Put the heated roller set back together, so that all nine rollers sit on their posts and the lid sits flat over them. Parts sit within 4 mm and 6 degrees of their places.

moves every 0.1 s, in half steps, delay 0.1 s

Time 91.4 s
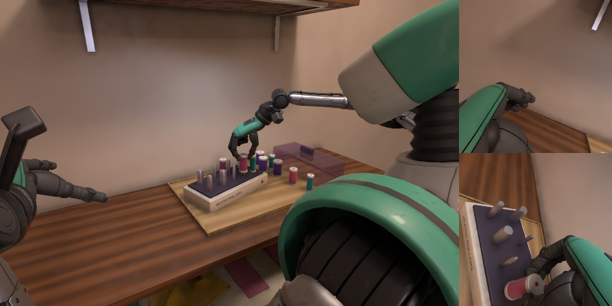C520 R511583457498599512400498501019t515529624i524563626m506564625r490542556l478542551e620538443 L437548345526549583588523459096t515512623i521394624m504394625r487393622l472396602e485605283

R501518498
hold
Rt503513497i499491497r500501500
hold
hold
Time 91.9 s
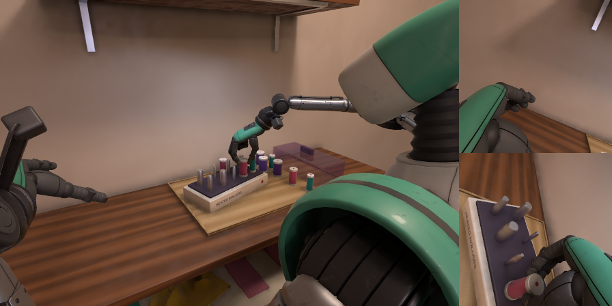C520 R511585456498599512400498501019t515529624i524563625m506563625r490543556l478542551e620539443 L437548345526549583588523459096t515512623i521394624m504394625r487393622l472396602e485605283

Rt501507498i499496499m500497499
Rt500501500i499500500m500501500r500499500
Rt500499500i500501500
Rt500499500i500502500m500502500
Rt500498500i500502500m500502500
Rt500498500i500503500m500503500
Rt500495500i500507500m500505500r500500503l500499503
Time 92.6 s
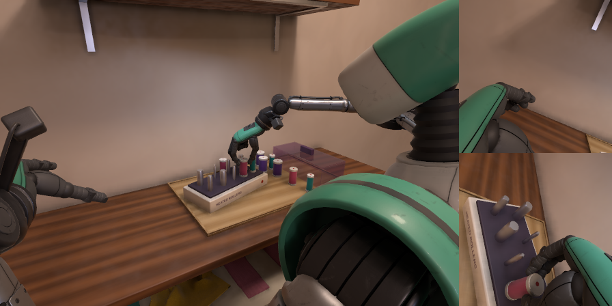C520 R511585456498599512400498501024t514526624i524566626m506566625r490542556l478542551e620539443 L437548345526549583588523459096t515512623i521394624m504394625r487393622l472396602e485605283

Rt501496500i500506500r500499503
Rr500499507l501498506
Rl500499503
hold
Rr500500502l500500502
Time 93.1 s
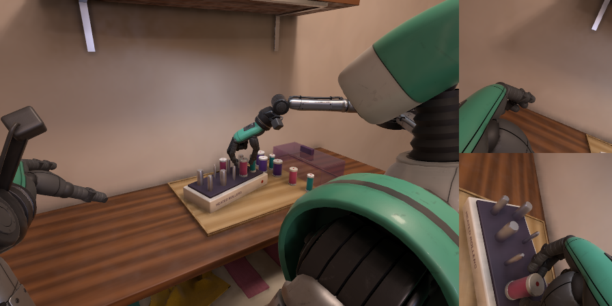C520 R511585456498599512400498501033t515522624i524572626m506571625r490541563l478540556e620539443 L437548345526549583588523459096t515512623i521394624m504394625r487393622l472396602e485605283

Ri500499500r500500502
Rr500500502
R500492500r500500502l501500502
R500478500
R508462499
R524448497502498501500
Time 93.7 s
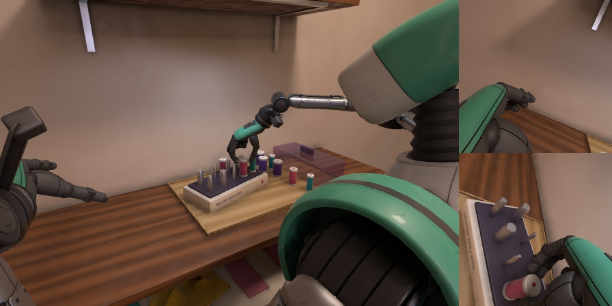C520 R512581457498599512400498501033t515522624i524571626m506571625r490541566l479540559e620538443 L437548345526549583588523459096t515512623i521394624m504394625r487393622l472396602e485605283

R551452494504498501500
R583472492508496499500
R606492488511496498500
R613502489511496498500e609514481
R613508489511496498500e608520471
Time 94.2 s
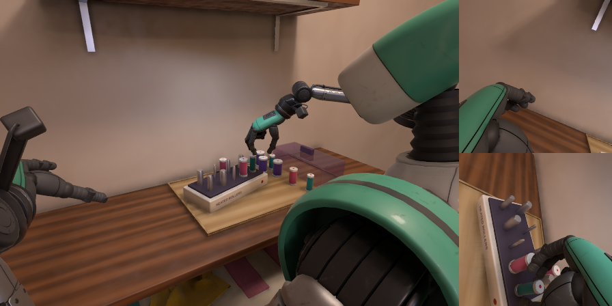C520 R529575455498598519400498499033t515522624i524571626m506571625r490541566l479540559e634538441 L437548345526549583588523459096t515512623i521394624m504394625r487393622l472396602e485605283

R611512487511496498500e605528461
R611520487511494498500
R610526489511494498500
R602534491511496498500
R587542490510496497500
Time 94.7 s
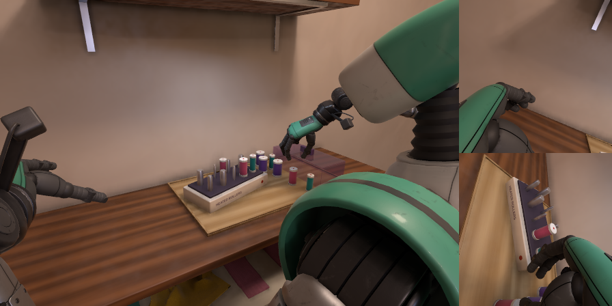C520 R559580451497595530400499494033t515522624i524571626m506571625r490541566l479540559e666548427 L437548345526549583588523459096t515512623i521394624m504394625r487393622l472396602e485605283

R562544492
R534540497501498498500
R513528499501500498500
hold
hold
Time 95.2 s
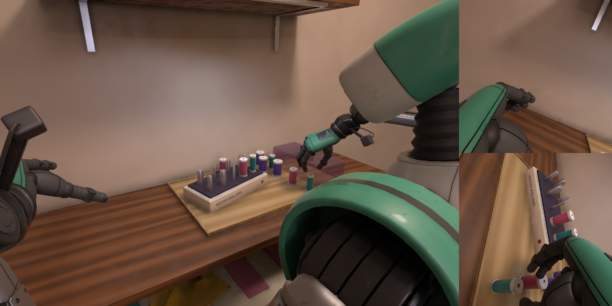C520 R568588450498594533400500493033t515522624i524571626m506571625r490541566l479540559e674552419 L437548345526549583588523459096t515512623i521394624m504394625r487393622l472396602e485605283

hold
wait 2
R500510500i500498499
R500522500t500505500i499496500m500498500r500500499
R500532500t500501500i500499500m500499500r500499500
R500534500t500503500i500499500
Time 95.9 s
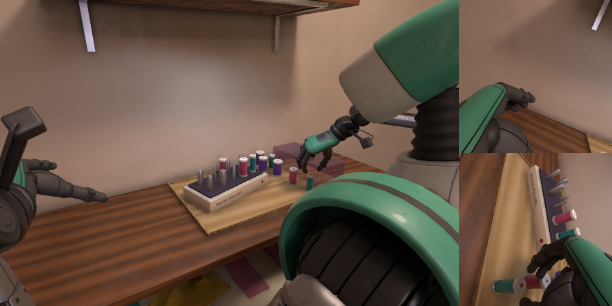C520 R568591450498595533400500493030t515524624i524568625m506570625r490541566l479540559e674552419 L437548345526549583588523459096t515512623i521394624m504394625r487393622l472396602e485605283

R500530500t500499500i500501500
R500524500
R500514500
hold
hold
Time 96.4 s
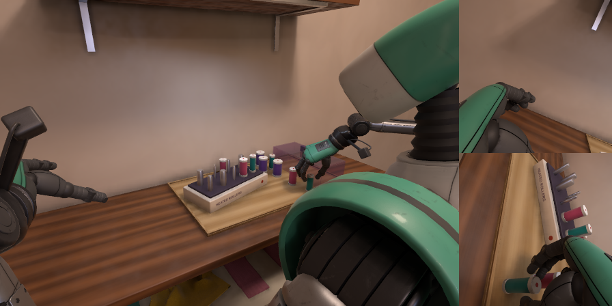C520 R568597450498595533400500493030t515524624i524569625m506570625r490540566l479540559e674553419 L437548345526549583588523459096t515512623i521394624m504394625r487393622l472396602e485605283

hold
Rt500505500i500495500m500495500
Rt500509500m500491500
Ri500495500m500496500
Rt500503500i500495500m500496500
Rt500499500i500499500m500499500
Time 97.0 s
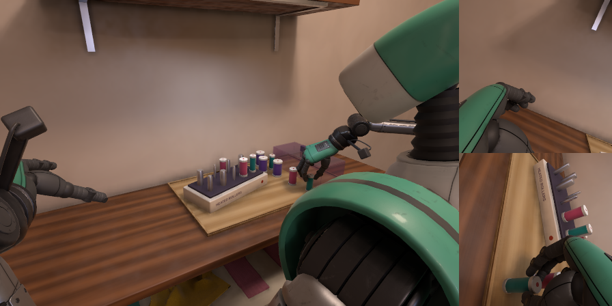C520 R568597450498595533400500493017t515531624i524564625m506564625r490540566l479540559e674553419 L437548345526549583588523459096t515512623i521394624m504394625r487393622l472396602e485605283

Rt500503499i500498499m500496499r500501499
Rt501510497i499496498m500495498r500500497l500500497
Rt501513496i499494498m500494498
R500492500r500500497
R501478498t501511497i499494498m499495498r500500497l501501498
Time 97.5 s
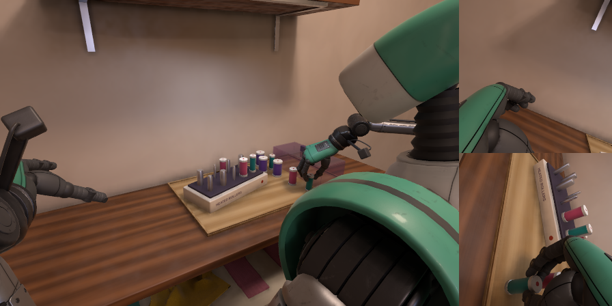C520 R568597450498595533400500493014t515533623i523562625m507561625r490540563l479540557e674553419 L437548345526549583588523459096t515512623i521394624m504394625r487393622l472396602e485605283

R496454499m499494498r500500497l501501498
R488432499r500500497l501501498
R472416498499502502500t501511497r500500497l500500498
R451412497497504500500
R427420496497506500500r500501497l500500498
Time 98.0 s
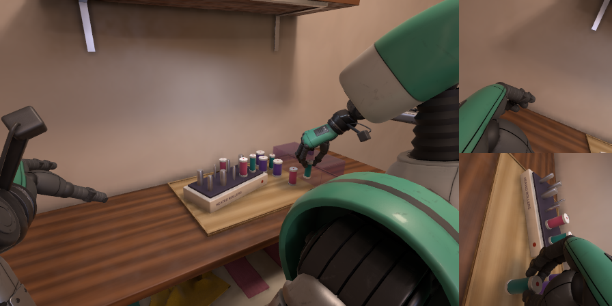C520 R562580450498595532400500494013t515533624i523562625m506561625r490540559l479541553e668549425 L437548345526549583588523459096t515512623i521394624m504394625r487393622l472396602e485605283

R411432494497506500500e415446558 Le498500499
R403446496497508500500
R397454497497508500500r499501499l500501499
R394466494496508502500
R393472493496508502500
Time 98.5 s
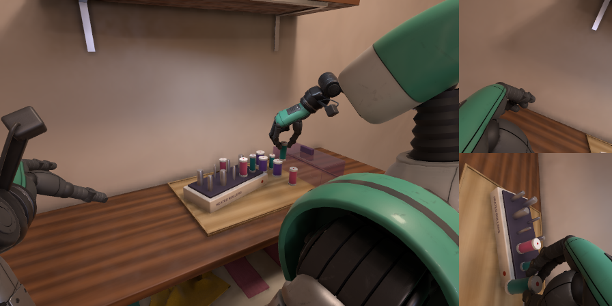C520 R538566449500596529400500500013t515533624i523562625m506561625r490541557l478541552e644536438 L437548345526549583588523459096t515512623i521394624m504394625r487393622l472396602e485605282

R391480495496508502500r500502499e393462518
R389486495496508502500e393468510
R393492496496508502500e396474503
R403498496496508502500e406484498
R425504496498506503500e427492496
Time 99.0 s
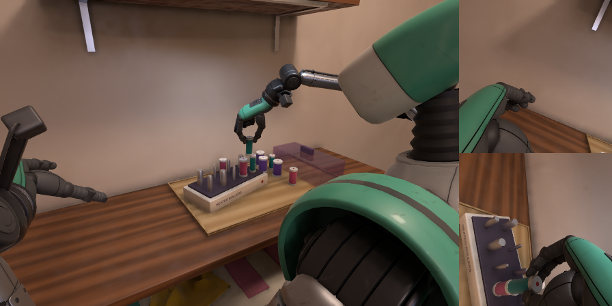C520 R511563448502597525400500508013t515533624i523562625m506561625r490543556l478542551e618528440 L437548345526549583588523459096t515512623i521394624m504394625r487393622l472396602e485605282

R448508498500504503500e452498496
R473506501e475500497
R490506500
R499500502
hold
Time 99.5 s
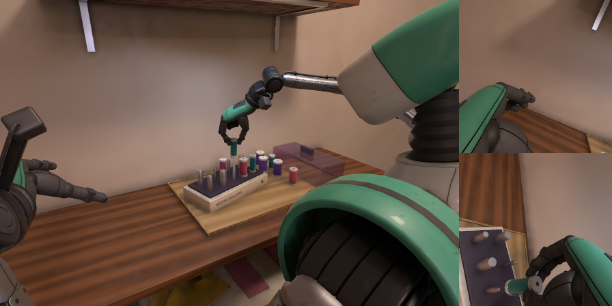C520 R503564448501597525400499510013t515533624i523562625m506561625r490543556l478542551e611528440 L437548345526549583588523459096t515512623i521394624m504394625r487393622l472396602e485605282

hold
R502514501497500498500
R500528503493500495500
R500536503
R500538503
R502542501
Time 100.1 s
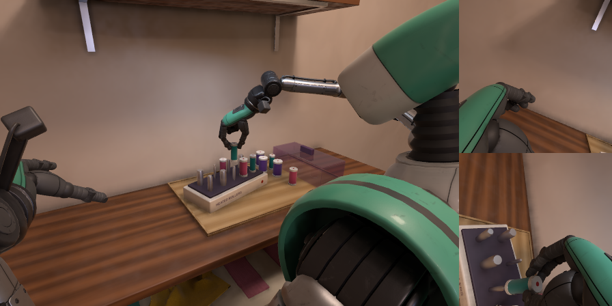C520 R504570449503597522400501510013t515533624i523562625m506561625r490543556l478542551e610531441 L437548345526549583588523459096t515512623i521394624m504394625r487393622l472396602e485605282

R500546500
R500548500e502514504
R500550500e500510503
R500542500
R501534498
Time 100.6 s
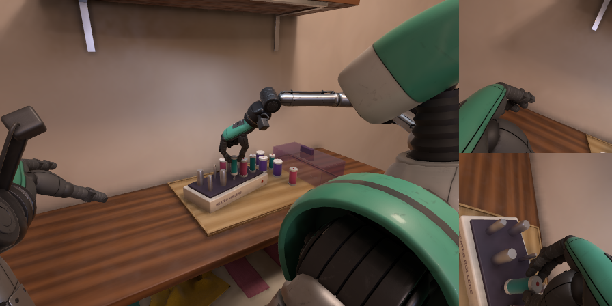C520 R504582449503597522400501509013t515533624i523562625m506561625r490543556l478542551e611535442 L437548345526549583588523459096t515512623i521394624m504394625r487393622l472396602e485605282

R500516500
R500504500t500511497i499494499
hold
hold
hold
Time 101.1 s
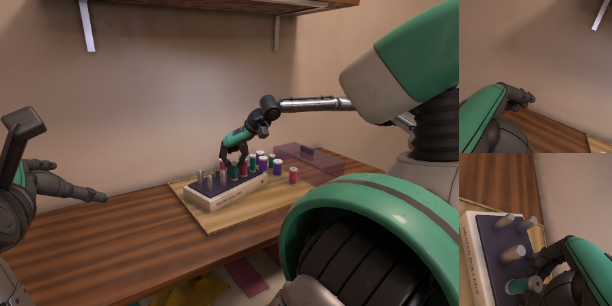C520 R504585449503597522400501509013t515533624i523562625m506560625r490543556l478542551e611535442 L437548344526549583588523459096t515512623i521394624m504394625r487393622l472396602e485605282

Rt500506499i500497499m500497499
Rt500501500i500501500m500499500
Rt500499500m500501500
Rt500499500i500502500m500502500
Rt500498500i500502500m500503500
Rt500497500i500503500m500503500
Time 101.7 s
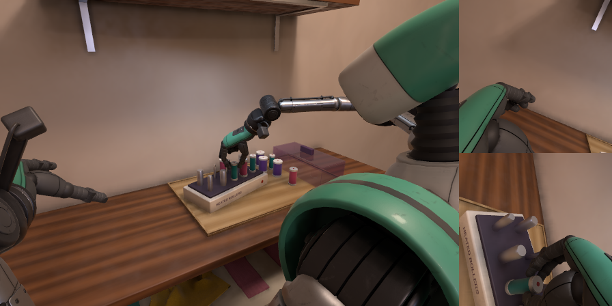C520 R504585449503597522400501509017t514531624i523563625m506562625r490543556l478542551e611536442 L437548345526549583588523459096t515512623i521394624m504394625r487393622l472396602e485605282

Rt501491500i500509500m500509500r500499504l500499501
Rt501489500i500511500m500512500l501497503
Rr500498507l501498505
Rt500495500l500499503
Rr500501503l500500502
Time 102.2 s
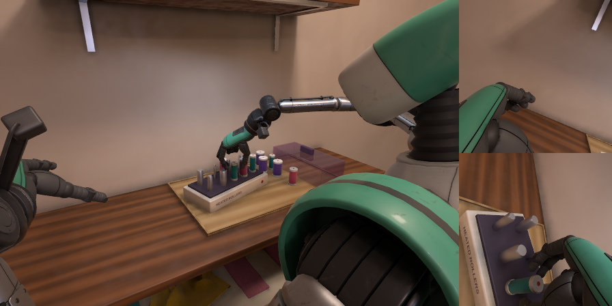C520 R504585449503597522400501509040t515520624i524575625m506575625r490541561l479539555e611535442 L437548345526549583588523459096t515512623i521394624m504394625r487393622l472396602e485605282

Rr500500502l500500502
Rt500499500r500500502
hold
Rl500500502
Rr500499501
R500492500
R500478500
R502454501
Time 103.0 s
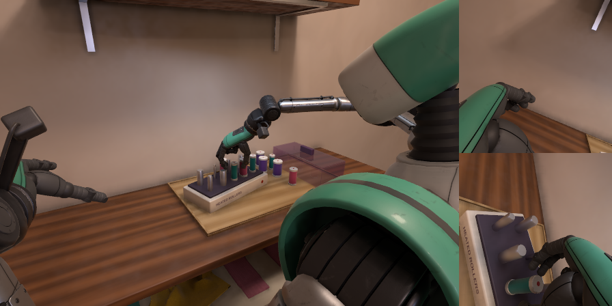C520 R504584449503597522400501510042t515518624i524575625m506576625r490540566l478539559e611535442 L437548345526549583588523459096t515512623i521394624m504394625r487393622l472396602e485605282

R504430501
R525430517500498500500
R555456543504494501500e554494503
R582486567507490500500e580508507
R592502574507490500500e590520504
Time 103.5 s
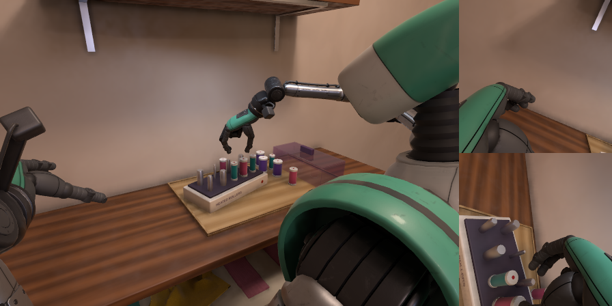C520 R511572454502597524400500507042t515518624i524575625m506576625r490540566l478539559e620533442 L437548344526549583588523459096t515512623i521394624m504394625r487393622l472396602e485605282

R592510574507490500500e585526501
R589514572507490500500e579526495
R587522568508490499500
R587530568508490499500
R579544562507490500500
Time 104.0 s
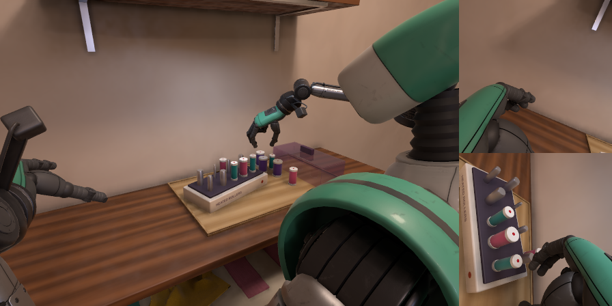C520 R533575472499595531400500498042t515518624i524575625m506576625r490540566l478539559e640540440 L437548345526549583588523459096t515512623i521394624m504394625r487393622l472396602e485605282

R563554554504492501500
R542556534503496500500
R522544518503498500500
R508526506
R502512501
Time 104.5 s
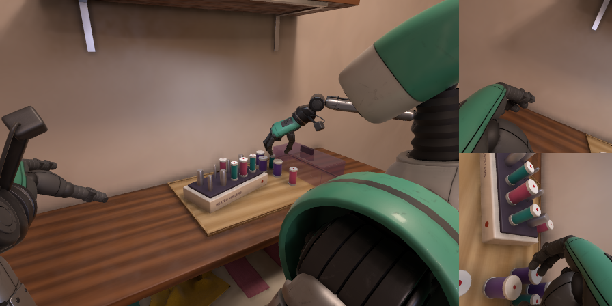C520 R545586482497594534400500493042t515518624i524575625m506576625r490540566l478539559e648545438 L437548345526549583588523459096t515512623i521394624m504394625r487393622l472396602e485605282

hold
hold
hold
R498510499
R498522499
R498534499
